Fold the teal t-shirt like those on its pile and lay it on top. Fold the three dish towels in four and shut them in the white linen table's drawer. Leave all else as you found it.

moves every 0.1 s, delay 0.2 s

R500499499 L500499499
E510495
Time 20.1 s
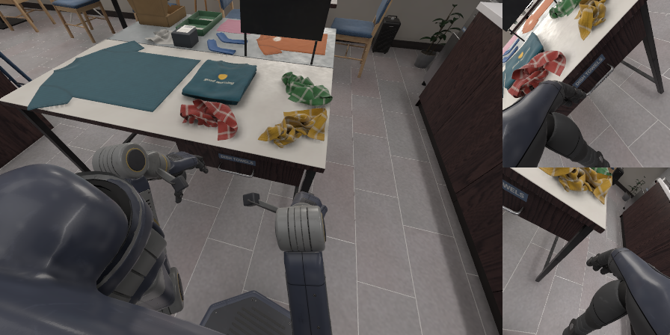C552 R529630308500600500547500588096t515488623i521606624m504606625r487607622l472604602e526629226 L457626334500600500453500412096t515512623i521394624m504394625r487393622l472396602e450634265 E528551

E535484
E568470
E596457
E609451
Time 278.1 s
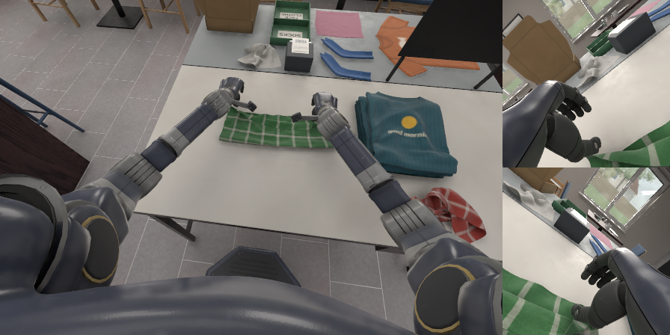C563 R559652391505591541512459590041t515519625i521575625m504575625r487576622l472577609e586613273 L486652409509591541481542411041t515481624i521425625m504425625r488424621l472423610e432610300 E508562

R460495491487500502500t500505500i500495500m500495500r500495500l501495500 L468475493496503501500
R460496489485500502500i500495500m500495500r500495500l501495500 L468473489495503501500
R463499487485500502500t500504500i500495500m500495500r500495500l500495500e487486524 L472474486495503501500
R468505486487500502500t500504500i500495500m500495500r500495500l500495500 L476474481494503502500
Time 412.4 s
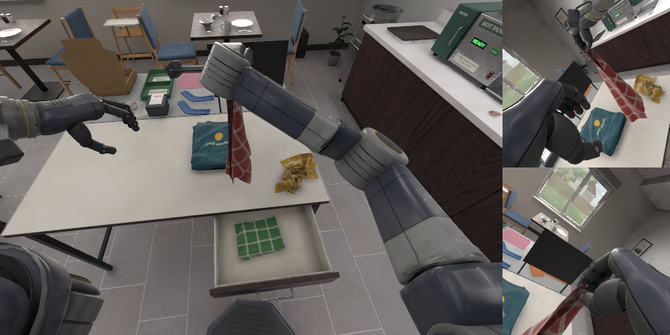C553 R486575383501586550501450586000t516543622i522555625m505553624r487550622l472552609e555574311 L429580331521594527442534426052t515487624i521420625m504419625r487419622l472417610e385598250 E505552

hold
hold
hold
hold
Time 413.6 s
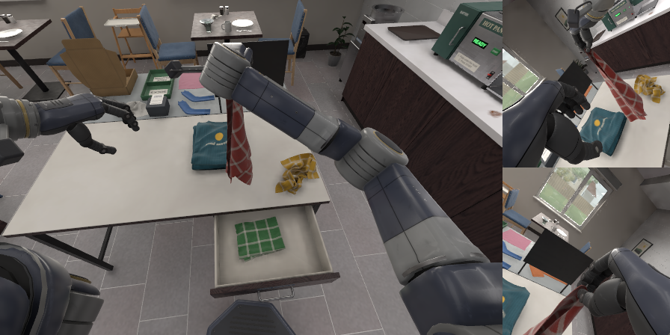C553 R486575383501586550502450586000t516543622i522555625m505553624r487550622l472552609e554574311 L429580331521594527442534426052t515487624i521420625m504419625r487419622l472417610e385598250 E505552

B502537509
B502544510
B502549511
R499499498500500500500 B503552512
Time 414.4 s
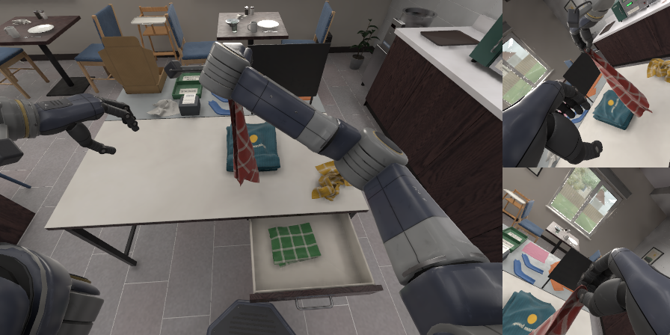C553 R486575383501587550501450586000t516543622i522555625m505553624r487550622l472552609e558574310 L429580331521594527442534426052t515487624i521420625m504419625r487419622l472417610e389598250 E505552

B502547511
B502541509
B502535508
B502527506
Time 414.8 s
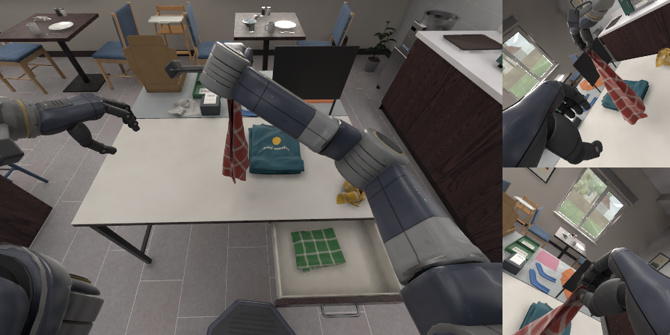C553 R486575383501587550501450587000t516543622i522555625m505553624r487550622l472552609e556574310 L430580331522594527442534426052t515487624i521420625m504419625r487419622l472417610e386598250 E505552

B501518504
B500509502
B502504501
B507507501
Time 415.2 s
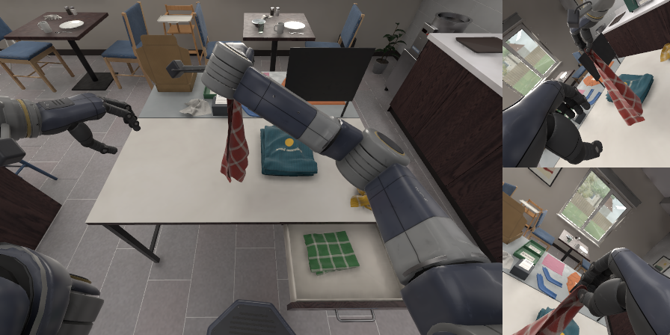C553 R487575383501587550501450587000t516543622i522555625m505553624r487550622l472552609e558575310 L430580331522594527442534426052t515487624i521420625m504419625r487419622l472417610e388597250 E505552

B513515503
B519524504
B525532505
B530538506
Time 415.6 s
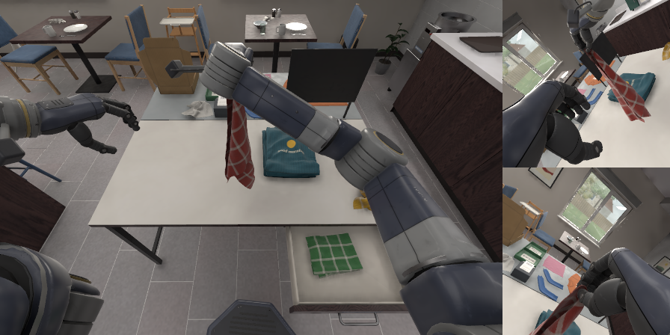C552 R485574384500586550502450586000t516543622i522555625m505553624r487550622l472552609e553575312 L429579332520594527442534426052t515487624i521420625m504419625r487419622l472417610e383598252 E505552

B535543508
B538546508
B540549508
B541551509
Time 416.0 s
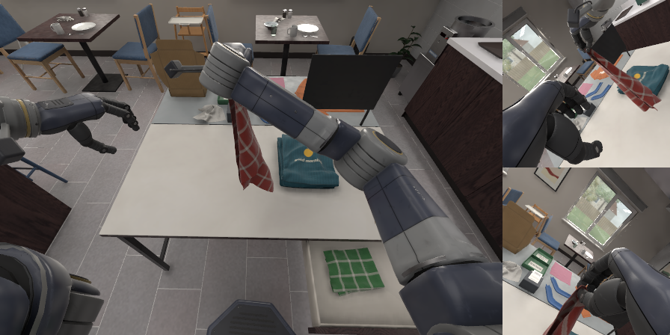C553 R486575384501587550501450587000t516543622i522555625m505553624r487550622l472552609e558574308 L429580332521594527442534426052t515487624i521420625m504419625r487419622l472417610e388598249 E505552

B542551509
B541550509
B539549509
B537546508
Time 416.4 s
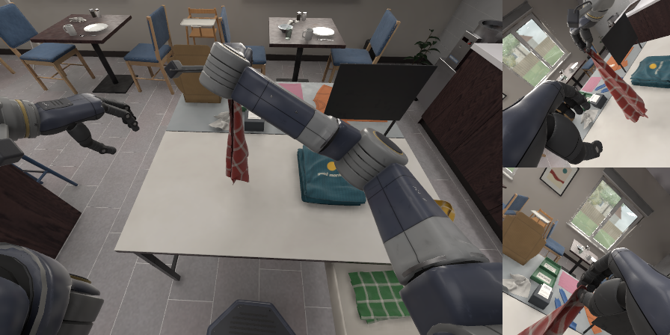C553 R486575384501587550501450586000t516543622i522555625m505553624r487550622l472552609e557574308 L429580331521594527442534426052t515487624i521420625m504419625r487419622l472417610e388598248 E505552

B533541507
B529536506
B524529505
B518522504
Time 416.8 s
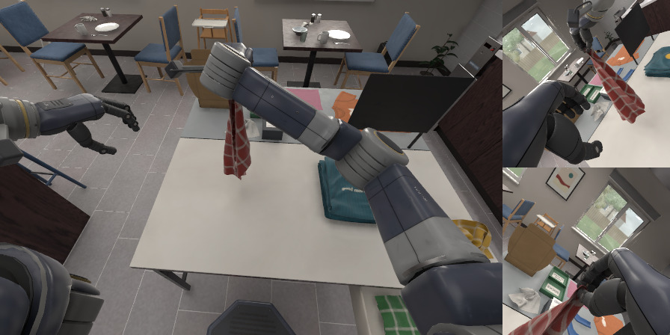C553 R487575383501587550501450587000t515543622i522555625m505553624r487550622l472552609e558574308 L430580331522594527442534426052t515487624i521420625m504419625r487419622l472417610e389597248 E505552

B512515503
B506507501
hold
hold
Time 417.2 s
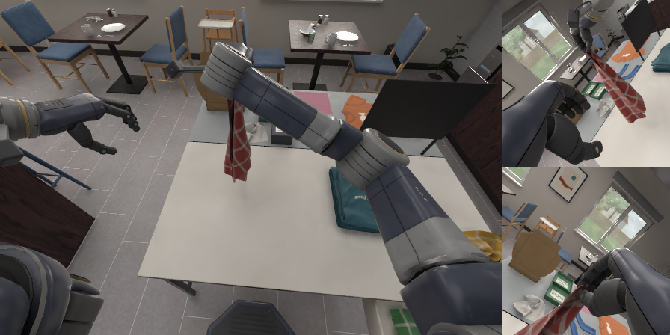C553 R487575383501587550501450587000t515543622i522555625m505553624r487550622l472552609e557575309 L430580331521594527442534426052t515487624i521420625m504419625r487419622l472417610e387597249 E505552

hold
hold
hold
hold
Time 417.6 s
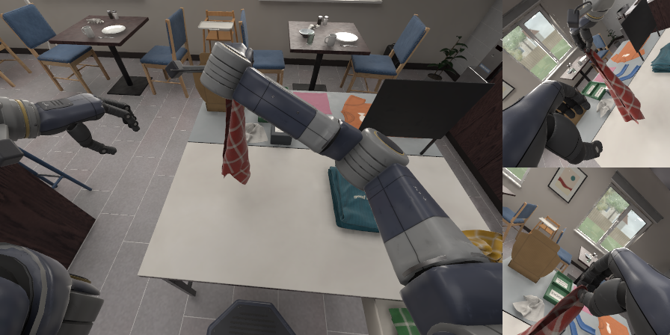C553 R486574383501586550502450586000t515543622i522555625m505553624r487550622l472552609e554575312 L429580331521594527442534426052t515487624i521420625m504419625r487419622l472417610e384598251 E505552

hold
hold
hold
hold
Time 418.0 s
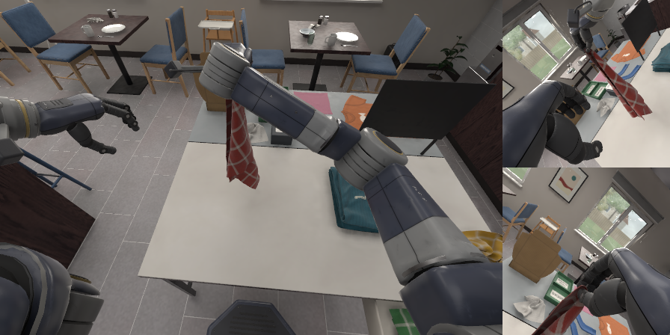C553 R486575383501587550501450587000t515543622i522555625m505553624r487550622l472552609e555574310 L429580331521594527442534426052t515487624i521420625m504419625r487419622l472417610e386598250 E505552

hold
hold
hold
hold
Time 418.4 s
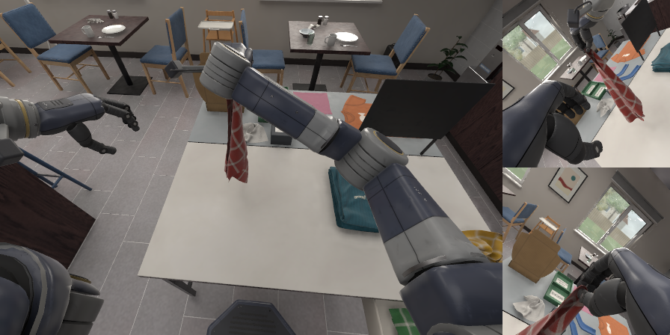C553 R486575384501586550502450586000t515543622i522555625m505553624r487550622l472552609e555575311 L429580331521594527442534426052t515487624i521420625m504419625r487419622l472417610e385598251 E505552

hold
hold
hold
hold
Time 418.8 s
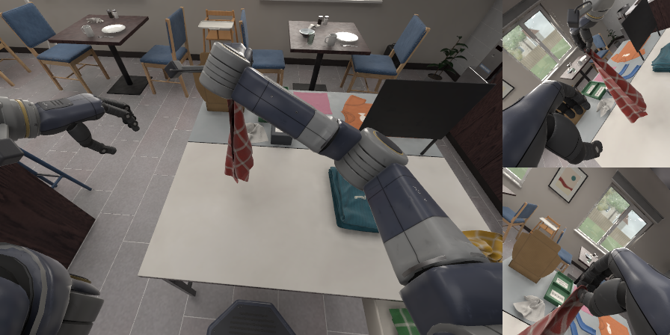C553 R486575383501587550501450587000t515543622i522555625m505553624r487550622l472552609e555574311 L429580331521594527442534426052t515487624i521420625m504419625r487419622l472417610e385598250 E505552

hold
hold
hold
hold
